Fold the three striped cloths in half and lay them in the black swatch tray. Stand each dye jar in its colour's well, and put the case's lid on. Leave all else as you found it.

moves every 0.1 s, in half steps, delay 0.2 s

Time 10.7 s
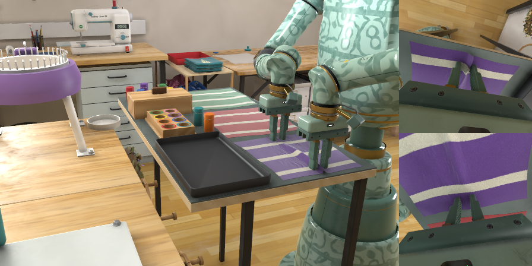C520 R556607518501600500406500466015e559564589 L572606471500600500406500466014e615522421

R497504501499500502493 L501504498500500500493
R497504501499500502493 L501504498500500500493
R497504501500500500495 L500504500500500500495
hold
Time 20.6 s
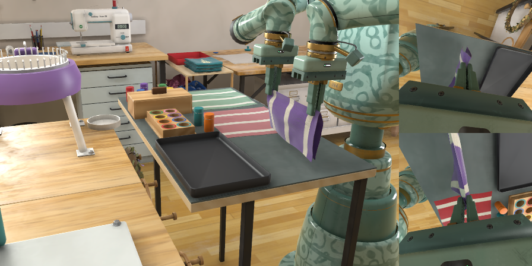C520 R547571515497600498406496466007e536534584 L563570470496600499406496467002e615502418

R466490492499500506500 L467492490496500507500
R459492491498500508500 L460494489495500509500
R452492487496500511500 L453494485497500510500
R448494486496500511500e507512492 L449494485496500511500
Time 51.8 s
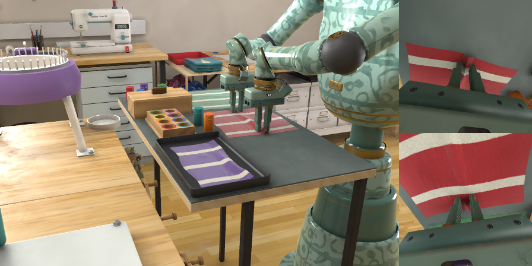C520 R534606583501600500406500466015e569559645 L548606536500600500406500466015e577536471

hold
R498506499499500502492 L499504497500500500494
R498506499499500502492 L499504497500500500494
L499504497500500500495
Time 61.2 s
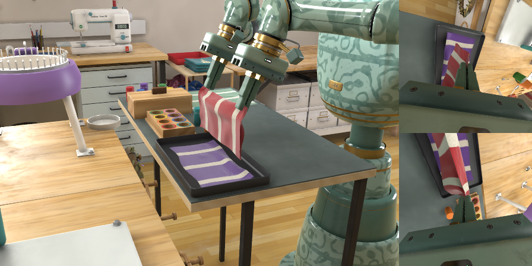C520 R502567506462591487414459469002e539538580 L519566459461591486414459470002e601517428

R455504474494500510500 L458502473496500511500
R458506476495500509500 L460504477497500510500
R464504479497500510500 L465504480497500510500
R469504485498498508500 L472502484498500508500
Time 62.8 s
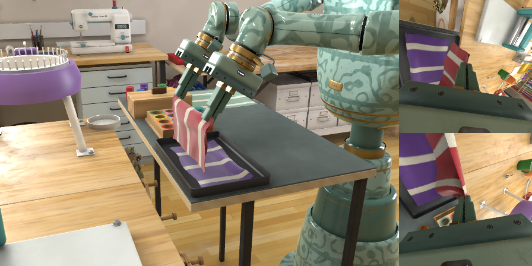C520 R486569496450585482420447471002e540533572 L503568449450585482420447471002e597520431

hold
hold
hold
hold
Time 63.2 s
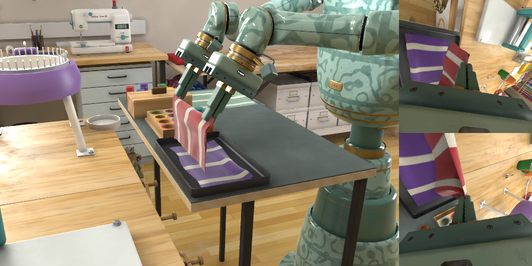C520 R486569496450585482420447471002e540533572 L503568449450585482420447471002e597520431

hold
hold
hold
hold
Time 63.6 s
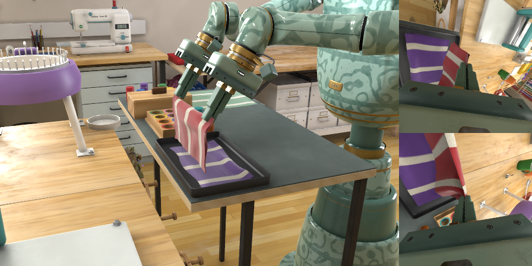C520 R486569496450585482420447471002e540533572 L503568449450585482420447471002e597520431

R489502496499500502500 L497502501499500502500
R475504491500500504500 L491506500
R470506488499500506500 L489512499500500504500
R467508488497500505500 L489516499
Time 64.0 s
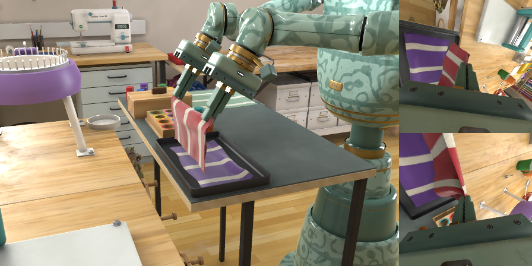C520 R483570495449584482421446471002e540531571 L502569449450585482420447472002e596521432

R474510490497500505500 L494516499498500503500
R482512495499500506500 L496516500498500503500
R494516499 L501520503498500503500
R504520500498500503500 L505522503498500503500
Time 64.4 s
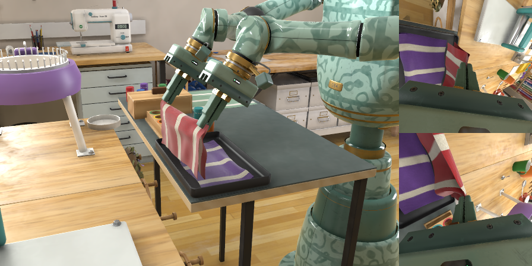C520 R477572493446582481423443472002e541529567 L500573449448583481422444472002e596523433

R511524504 L510524503
R517524507499500502500 L513524505501500503500
R523522508499500502500 L518522505
R529522510 L521520507498502503500
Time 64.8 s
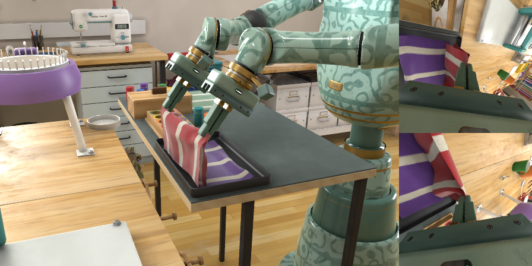C520 R479577494445581480424441472002e542533569 L502578450446582481423443472002e598526433

R536520514499500502500 L526518508498500503500
R541518517 L531518511498500503500
R543518518 L533518512
R544520516499500502500 L531518511499500502500
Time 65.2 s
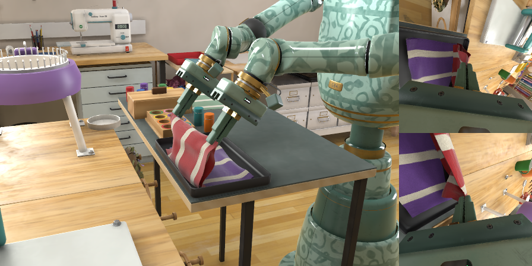C520 R486581496444580480425440473002e542538574 L506582451444581480424441473002e601528431

R539524516 L531522511501500503500
R538526515 L529522510
R538526515499500502500e509522521 L528524511499500502500
R539526513e509522521 L529524510
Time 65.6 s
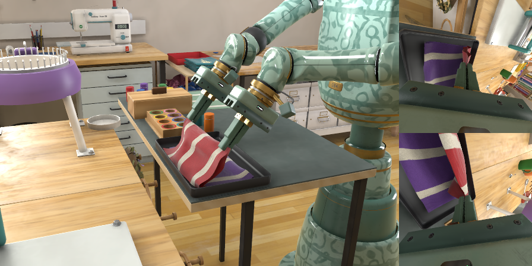C520 R495587500443580479425439473002e544547581 L514587454443580480425440473002e607531429

R536526514e511522518 L527524509499500502500
R533526512e511520513 L525522509
R527524509 L523520508
R525520509 L521520507
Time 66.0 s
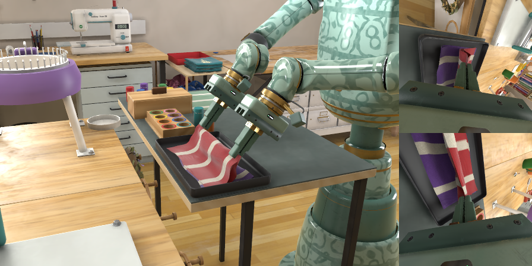C520 R503593503442579479426439473002e547552585 L519593456442579480426439473002e610534428

R525520509 L521520507
R522518510 L521518507
R519518506 L519516506
R518516505 L515516506
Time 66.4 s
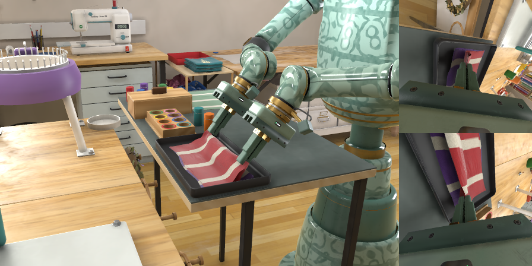C520 R508597505442579479426439473002e549555587 L524597457442579480426439473002e613537428

R513512505 L511512504
R509508505 L510508503
hold
R502500501 L502500501
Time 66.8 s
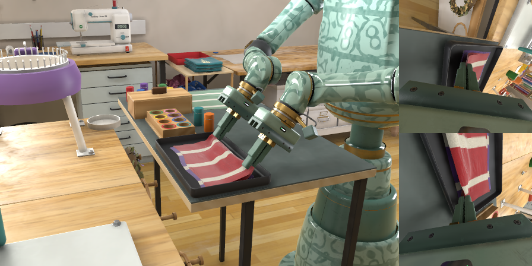C520 R511600506442579479426439473002e550557589 L527600458442579480426439473002e615538428

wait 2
R500498500499502502512
R500496500499502502517
R500496500500500500500
hold
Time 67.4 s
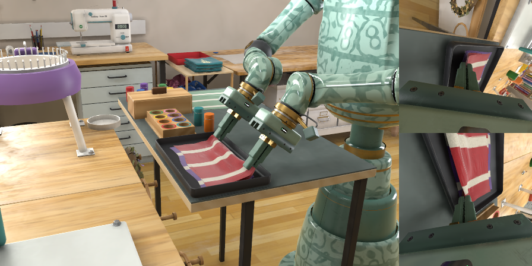C520 R511601506442579479426438474018e551557589 L527600458442579479426439473002e615538428

hold
hold
R502496501500500500503 L502498501500500500512
R503494502 L502498501500500500520
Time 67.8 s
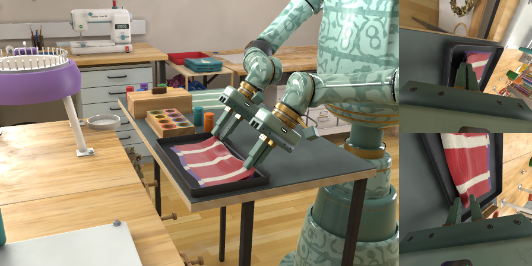C520 R511600506442579479426438474019e550557589 L527600458442579479426439473002e615538428

R506492501 L502496501
R508492502 L502494501499500502522
R510488503 L508488502
R512484507 L516484504500500500500
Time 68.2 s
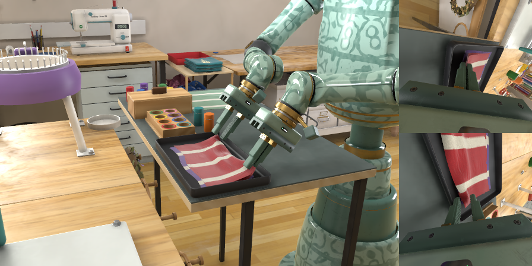C520 R512599506442579479426438473022e551557589 L527599458442579479426438474013e615538428

R517478507500500500503 L519478506
R519474506 L523470508
R521472507502500497500 L526464510502500497500
R518470508503500495500 L525464509502500492500
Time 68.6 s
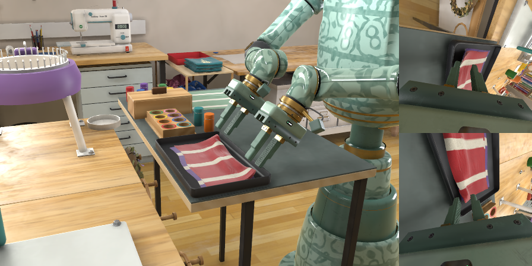C520 R516594507442579479426439473025e551558590 L531594460442579479426438474024e617536426

R511480504 L515476506
R503494502501500498500
hold
hold
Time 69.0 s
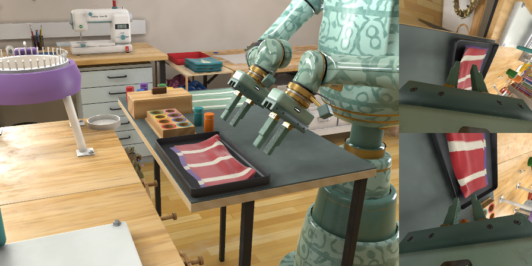C520 R518590508444581480424441473025e552559590 L534589461445581480424441473024e618534424

R513496514501500494503 L510496515503500495503
R522494531504500489506e501506519 L522494531504500489506
R528492544506500485500e504508525 L530492545504500484500
R533492551505500482503e509512528 L533494551505500482504
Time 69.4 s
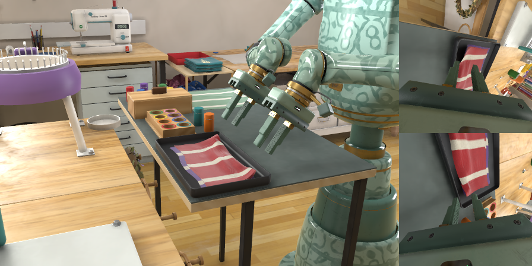C520 R521590511448583481422445472031e552559592 L536589464448583482421445472030e617534424

R535494559506502481500e511514534 L534494558506500481500
R535496564509500480500 L534494561507500479500
R529496562509500480500 L529494562508500482500
R524498562508500482503 L523496561507500483503
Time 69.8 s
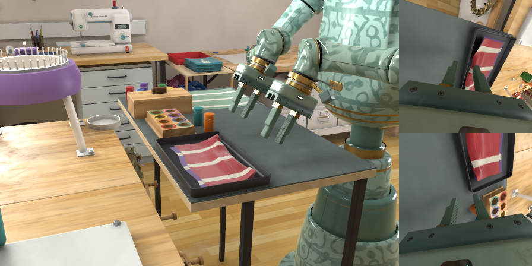C520 R528588524460591485415458469034e554562599 L544588476461591486414458470034e611534428

R520502562507500483500 L518500561504500484500
R512504564506500485500 L514502563504500484500
R509506569506502485500 L510504568506500485500
R507508573506502485500 L507506573506500485500
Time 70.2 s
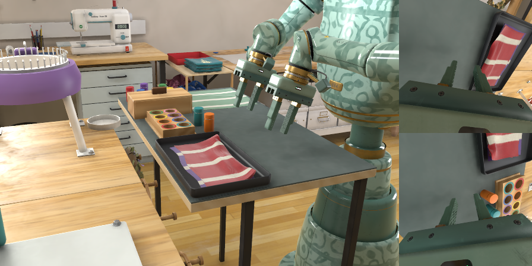C520 R532588537472595489410470467037e555563609 L548587490472595490410470468037e602534434

R505508576506500485500 L505508576503500486500
R502510582506500485503e508488571 L503508580505500487503
R499512582505500487500e515490571 L499508582505500487500
R498512580505500487500e518486570 L499510582505500487500
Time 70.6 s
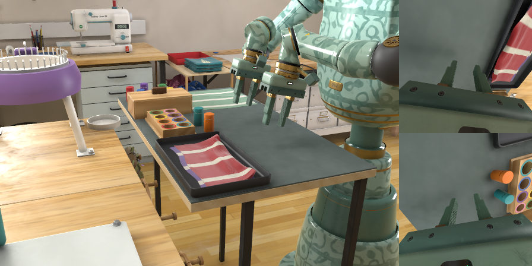C520 R533590554482598494408481467040e555560624 L549589506482598494407481467040e591536445

R497510581505500487500e519480568 L498510580504500489500
R495512578504500489500e522480563 L498510577504500489500
R495512573504500489500e521482556 L497510574505500491500
R494512570506500490500 L495510569505500491500
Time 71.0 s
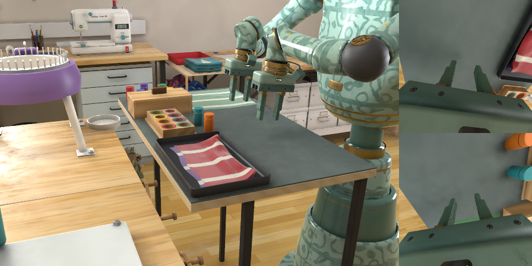C520 R533592569490599496406490466040e558557635 L548591522491599496406490467040e584537456

R494510563505500491500 L495508562504500493500
R493510553502500492500 L493508556503500495500
R493508544503500495500 L494508547503500495500
R494506535502500497500 L494506535502500497500
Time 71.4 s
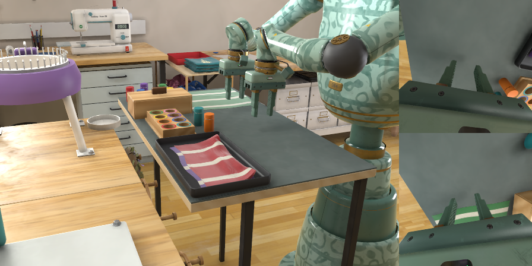C520 R531595585499600499406498466040e564552649 L547594538498600499406498466040e578538473

R495504520 L496502519
hold
hold
hold
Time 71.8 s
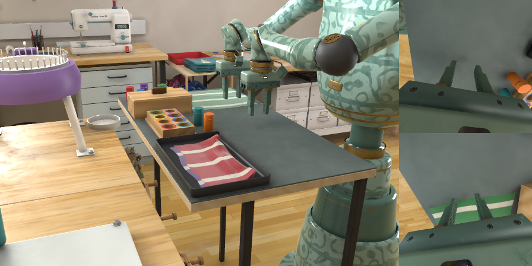C520 R530596590500600500406500466040e565550652 L546595543500600500406500466040e577539478

hold
hold
B500498500
B500493500
B500485500
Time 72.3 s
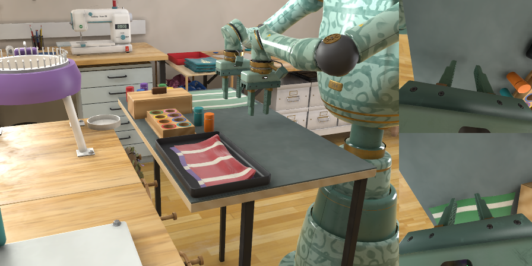C520 R530596590500600500406500466040e565551652 L546595543500600500406500466040e577539478

B500476500
R500500504 B500469500
B500463500
B500459500
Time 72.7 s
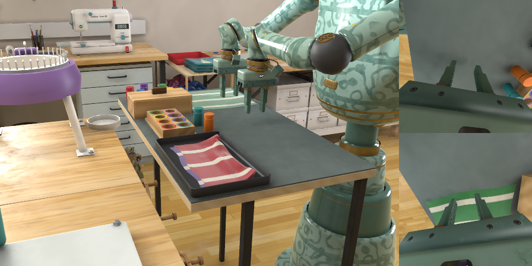C520 R527596599500600500406500466040e562550661 L543595552500600500406500466040e574539487

B500456500
B500453500
B500452500
B500453500
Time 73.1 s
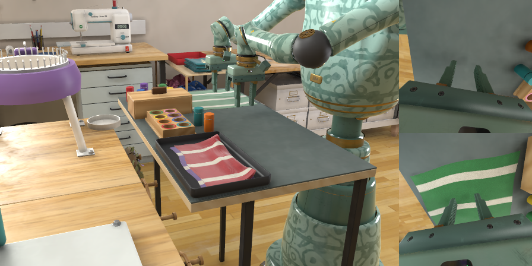C520 R521595615500600500406500466040e557550675 L537595568500600500406500466040e569539500

B500455499
B500458499
B500463500
B500469500
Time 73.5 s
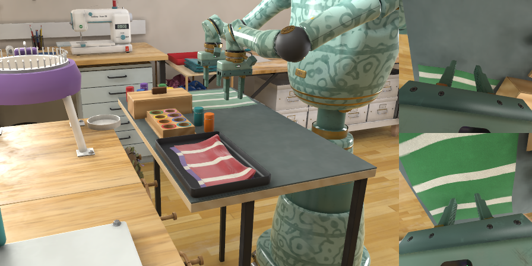C520 R513596637500600500406500466040e549550698 L529595589500600500406500467040e560539524

B500475500
B500483500
B500492500
hold
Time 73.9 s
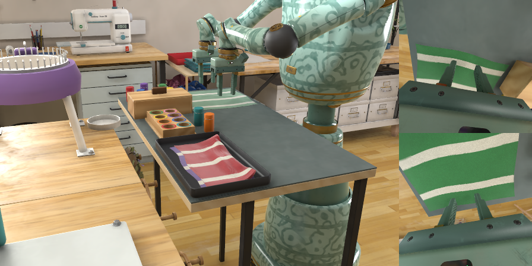C520 R510596647500600500406500466040e545550709 L526595600500600500406500467040e557539534

hold
hold
hold
hold
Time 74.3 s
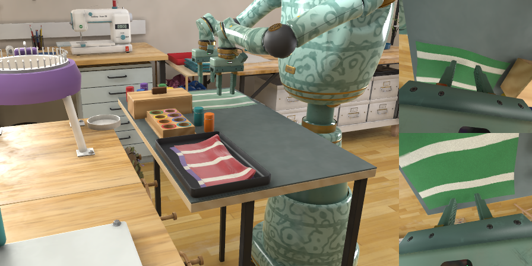C520 R510596647500600500406500466040e545550709 L526595600500600500406500467040e557539534

hold
hold
R500506500 L500506500
R499512502 L500514500
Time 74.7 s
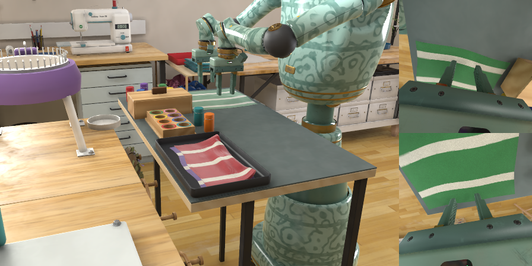C520 R510596647500600500406500466040e545550709 L526595600500600500406500467040e557539535

R499518502 L502518501
R499522502 L502522501
R499524502 L502526501
R499524502 L502526501
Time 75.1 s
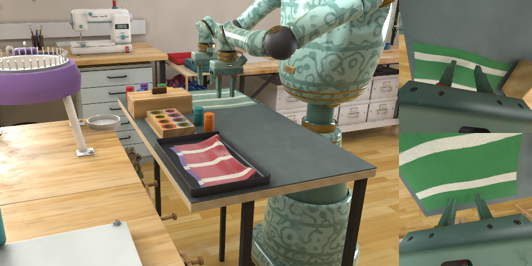C520 R509599648500600500406500466040e547552709 L526599600500600500406500466040e558541535

R499524502 L502524501
R500522500 L500522500
R500518500 L500518500
R500514500 L502514501
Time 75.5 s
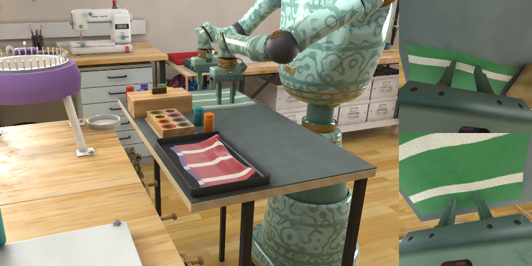C520 R509605648500600500406500466040e549555708 L526604600500600500406500466040e559544536

hold
hold
R499506502500500500494 L500506500500500500494
hold
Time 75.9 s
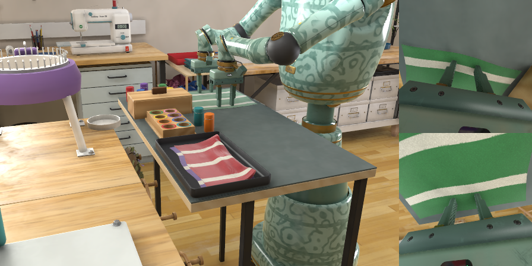C520 R509606648500600500406500466040e549555707 L526606600500600500406500467040e560544537

hold
hold
R498506499500500500494 L498504499500500500494
hold
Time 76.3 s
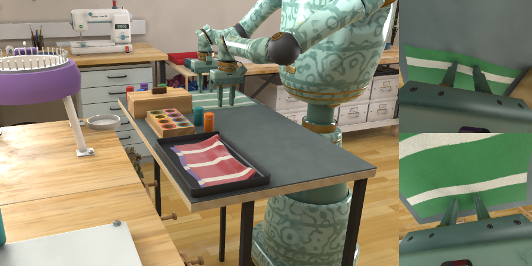C520 R509606648500600500406500466034e549555707 L526606601500600500406500467034e560545537

hold
R500504500499500502493 L497504498499498502493
hold
R499504502500500500492 L497504498499500502493
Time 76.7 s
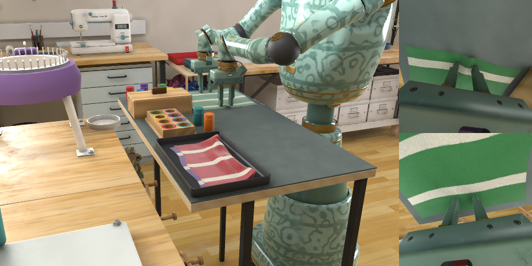C520 R509606648500600500406500467022e549555707 L526606601500600501406500467022e560545537

hold
R497504501
R497504501500500500493 L498504499500500500492
R497504501500500500493 L498504499500500500492
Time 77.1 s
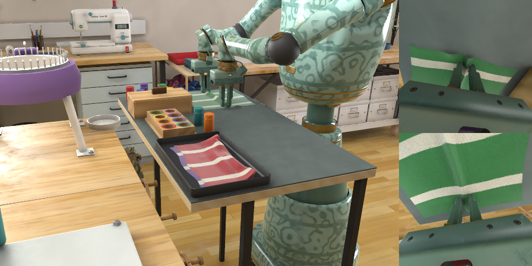C520 R509606648500600500406500466015e549555707 L526606601500600500406500466015e560545537

R500504500500500500495 L499504497500500500495
hold
hold
hold
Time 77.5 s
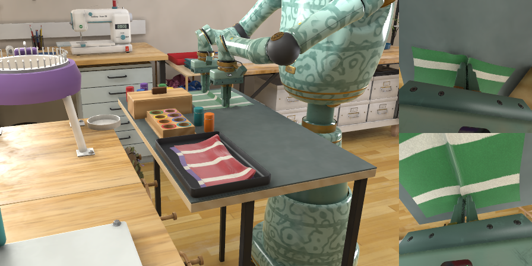C520 R509606648500600500406500467002e549555707 L526606601500600501406500467002e560545537

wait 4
R500492500 L499492497
R500480500e497496501 L499480497
R500468500 L498468499
R503462499 L501460498
R501456498 L501456498
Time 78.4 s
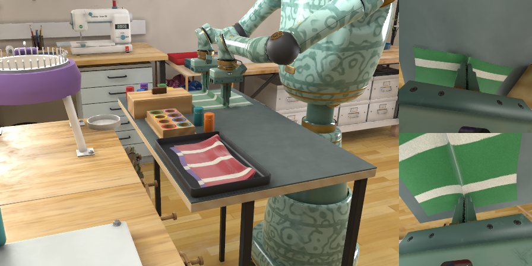C520 R509603648500600500406500467002e548554708 L526603600500600501406500467002e559542536

R500452500 L501454498
R501452498 L502452497
R501454498 L502454497
R501456494 L502454492
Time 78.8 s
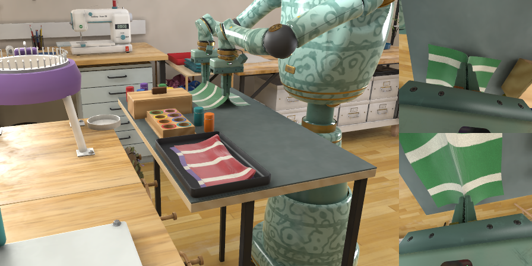C520 R509594648500600500406500467002e543548710 L526593600500600501406500467002e556537534

R502454488 L503454486
R505452480501500503500e469482489 L506452478e492472477
R507450472e464482482 L507450472499500502500e496470470
R508452466 L508452466e499468465
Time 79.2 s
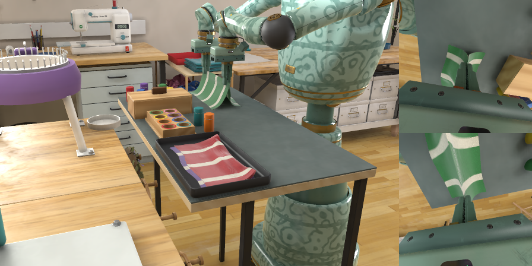C520 R509583646500600500406500467002e537543709 L526583598500600501406500467002e554530530

R508456461 L508456461
R509466459499498502500 L509466459
R509474459 L510474458497498501500
R511482456499500502500 L511484456
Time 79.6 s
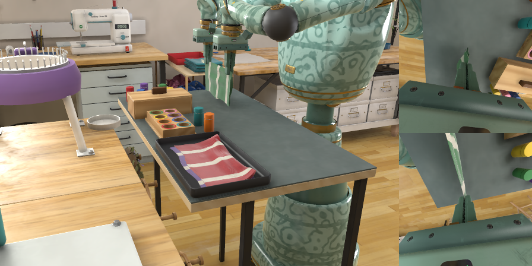C520 R511574638499600500406499467002e529538704 L528573590499600500406499467002e554523521

R512488451 L512490451499500502500
R513490445499500502500 L513492445
R513492441498500503500e473506446 L513492441499500502500e527500449
R514494439498500503500e475506439 L513492436498500503500e532502447
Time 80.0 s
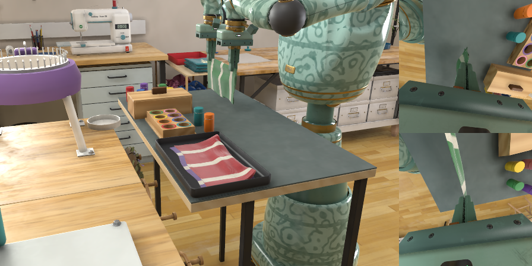C520 R513570627498600499406497466002e522536694 L530569580497600500406497466002e558521511

R516494435498500503500e472492440 L514494435498500503500e536500445
R514492435498500503500e472482440 L514494435498500503500e539496448
R512494438498500503500 L513496436496500502500e539498451
R512496442498500503500 L513496441496500502500
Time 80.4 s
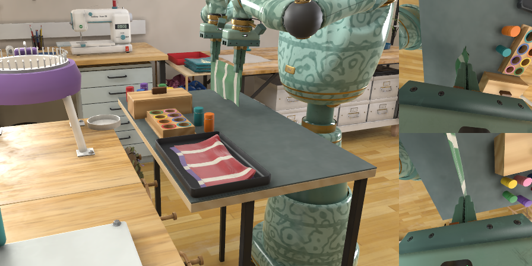C520 R516569615495600499406495467002e517536684 L533568568495600499406495466002e564521502

R511496449498500503500 L512496447
R510496458498500503500 L511498456499500502500
R510498467 L508500466499500502500
R504500481499500502500 L504498481
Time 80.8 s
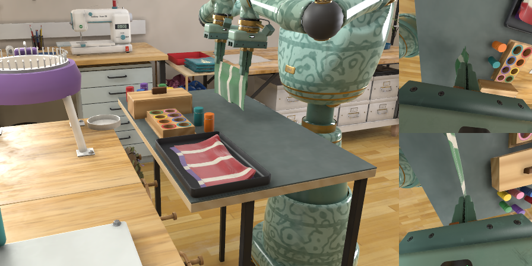C520 R519568601493600498406492467002e513534670 L536567553493600498406492466002e574521490

R500500496
hold
L502500501
hold
